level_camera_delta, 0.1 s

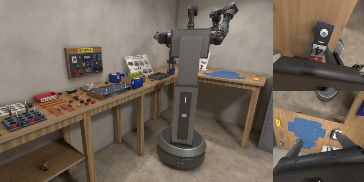R 939 -11 2092, 0 100 0, -97 0 24, 110. L 464 387 2206, 0 100 -1, 78 0 -63, 40. Base. Camera 1321, 0 30 95, 100 0 0

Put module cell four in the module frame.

R500500500 L501450501500500500490 B500500500
